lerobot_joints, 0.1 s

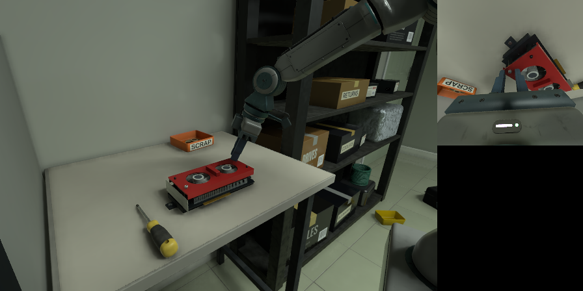R joints 26 16 32 111 -1 35 -31, 571 45 74, 33 16 -93, -56 82 -6, 21. Torso joints 341. Base. Camera 228 559 332, 58 -74 -35, -78 -62 0
{"j1.pos": 25.7, "j2.pos": 15.8, "j3.pos": 31.6, "j4.pos": 111.0, "j5.pos": -0.6, "j6.pos": 35.1, "j7.pos": -31.3, "grip.pos": 19, "t1.pos": 340.6, "forward.pos": 0.0, "left.pos": 0.0, "turn_left.pos": 0.0}

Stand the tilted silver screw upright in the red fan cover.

{"j1.pos": 25.5, "j2.pos": 16.1, "j3.pos": 31.8, "j4.pos": 108.0, "j5.pos": -1.1, "j6.pos": 40.4, "j7.pos": -32.2, "grip.pos": 19, "t1.pos": 340.6, "forward.pos": 0.0, "left.pos": 0.0, "turn_left.pos": 0.0}
